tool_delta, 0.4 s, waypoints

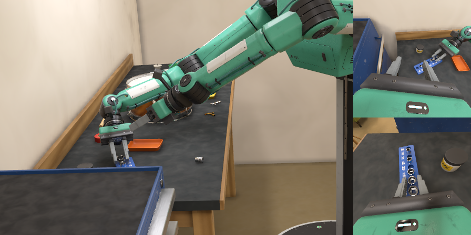R -246 743 1816, 18 64 -75, -98 1 -22, 28. L -154 555 1613, -81 52 27, 37 9 93, 60. Camera 776, -3 32 95, 100 8 0

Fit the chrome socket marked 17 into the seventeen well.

R524498479499499500500 L500500500
